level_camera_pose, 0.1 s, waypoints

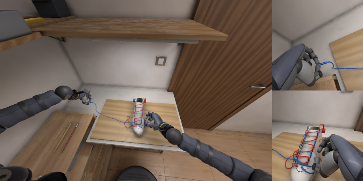R 67 587 303, -62 76 22, 14 -17 98, 5, tips 17 32 107, 18 61 108, 6 43 74, -10 40 66, -21 39 60. L -344 533 417, 10 99 -6, 8 -7 -99, 0, tips 18 -37 107, 19 -52 108, 6 -45 63, -10 -43 57, -22 -42 51. Base. Camera 1560, 0 70 71, 100 0 0
R517647326438576522514483598005t500500500i500500500m500500500r500500500l500500500 L414633354510599494508493401000t500500500i500500500m500500500r500500500l500500500 B500500500

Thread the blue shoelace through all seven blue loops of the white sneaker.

R518647326434572520515487598005t500499500m500500501l499500499 L432638348511599493508492401000t501495498i501506496m500501500r501500500l501500500
